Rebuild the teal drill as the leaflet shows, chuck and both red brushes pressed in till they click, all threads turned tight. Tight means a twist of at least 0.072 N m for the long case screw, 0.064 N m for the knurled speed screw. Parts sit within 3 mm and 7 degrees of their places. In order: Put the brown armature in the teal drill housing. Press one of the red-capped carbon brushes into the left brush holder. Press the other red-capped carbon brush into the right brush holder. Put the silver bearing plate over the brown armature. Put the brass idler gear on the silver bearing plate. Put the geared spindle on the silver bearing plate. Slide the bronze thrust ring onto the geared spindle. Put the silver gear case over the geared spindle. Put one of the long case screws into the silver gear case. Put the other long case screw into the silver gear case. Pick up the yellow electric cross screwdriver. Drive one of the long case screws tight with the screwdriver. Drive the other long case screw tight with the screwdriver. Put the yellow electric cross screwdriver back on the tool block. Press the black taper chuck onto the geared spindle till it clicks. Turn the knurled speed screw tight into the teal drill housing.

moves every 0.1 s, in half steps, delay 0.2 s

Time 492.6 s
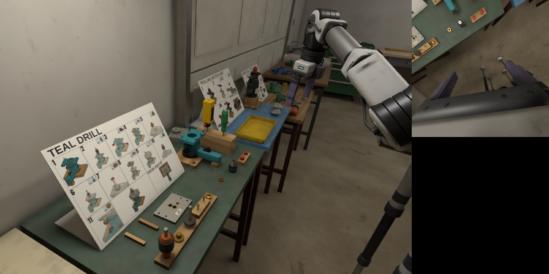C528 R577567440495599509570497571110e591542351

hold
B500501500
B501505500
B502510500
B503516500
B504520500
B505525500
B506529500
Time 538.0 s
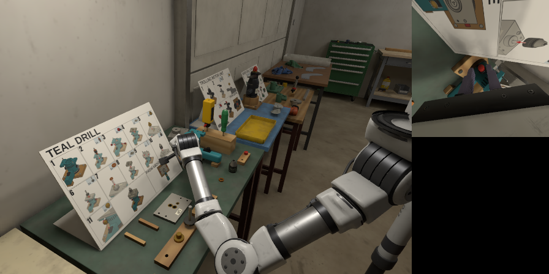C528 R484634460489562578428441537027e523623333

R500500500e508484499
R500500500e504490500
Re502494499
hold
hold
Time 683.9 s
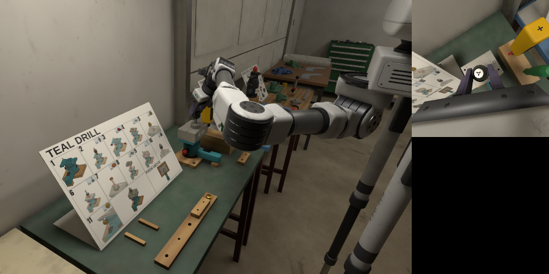C528 R494599480462584538572501570033e523558368

R502510499
R500510500
R500510500
R500512500
R500512500
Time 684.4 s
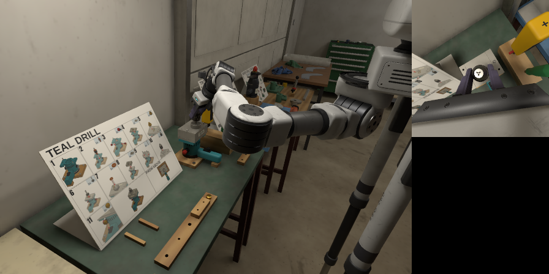C528 R494602480462584538572501570033e523559367

R500510500
R500508500
hold
hold
hold
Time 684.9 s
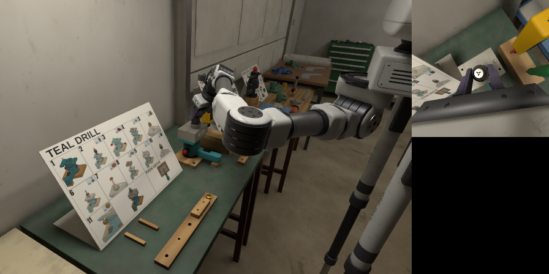C528 R494604480462584538572501570033e523561367

R500508500
R500510500
R500514500
R501520502
R501524502
R500528500
R501528502499500496500
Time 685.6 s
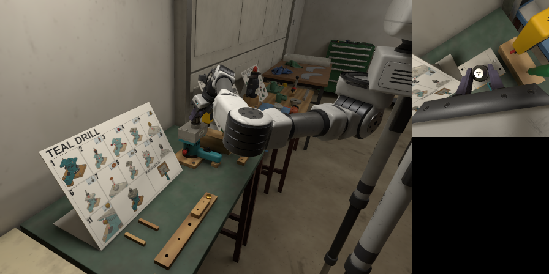C528 R494604480461583539572501570033e523561367

hold
hold
R501526502
R501522502
R500520500
R500516500
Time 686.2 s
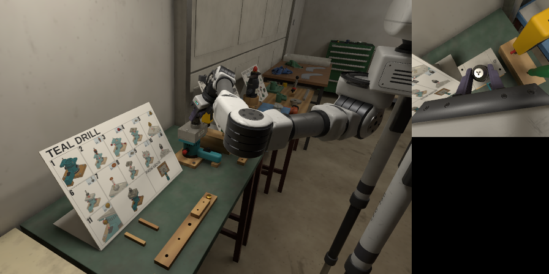C528 R494604480460583540572501570033e523562367

R503512501
hold
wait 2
R502506499
R502502499
R500498500
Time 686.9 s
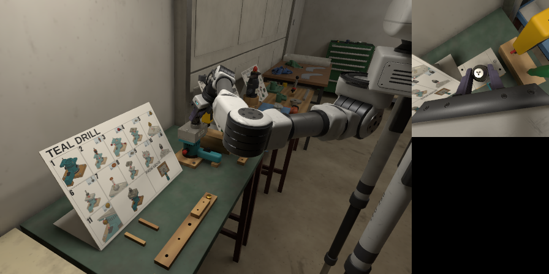C528 R494604480461583539572501570033e523561367

R500496500
hold
R502496499
hold
hold
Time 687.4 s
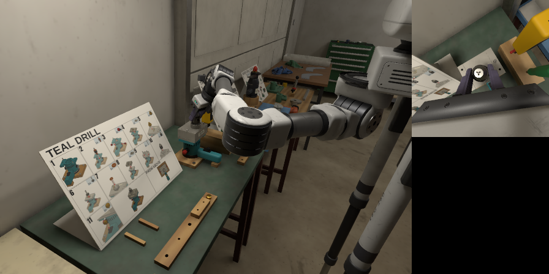C528 R494604480462584539572500570033e523561367

R502498499500500500517
hold
hold
hold
hold
hold
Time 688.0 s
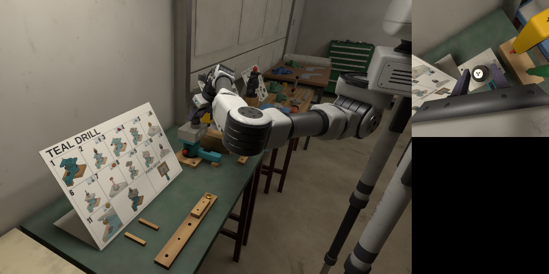C528 R494604480462584539572501570050e523561367

R500496500
R500488500
R500474500
R500460500
R502450493500494500500
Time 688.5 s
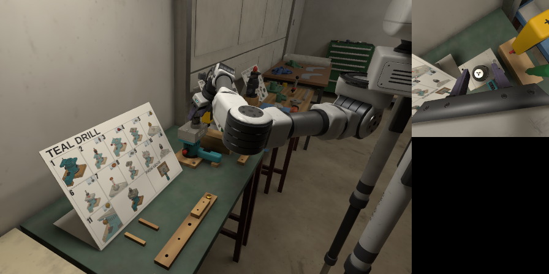C528 R494602480462584539572500570050e523560367

R502448482500486500500
R504460462500474500496
R509478441500460500500
R511498429499450503493
R512518422499446503500
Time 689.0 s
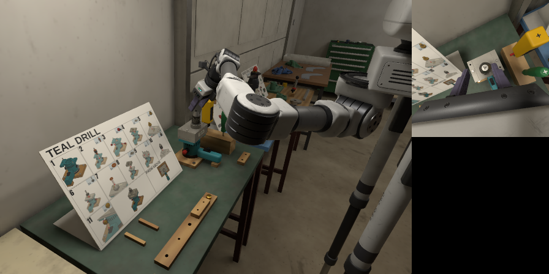C528 R495590475457584533561500579050e525553366

R514536421499444503494
R512544422499444503500
R514548426499444503497
R514550428498444501500
R515554430498444501497
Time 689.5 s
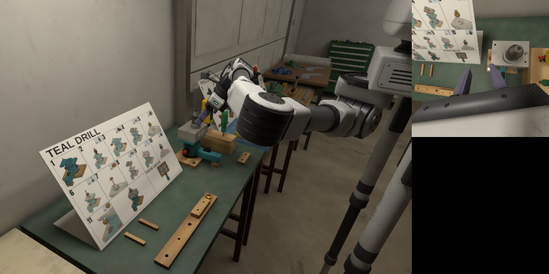C528 R498598454444583508515501599038e529550359

R514556432499444503500
R515556434499444503497e499490503
R517558435500444500500e501464508
R517558435499444503500e499456513
R518558437499444503500e496470517
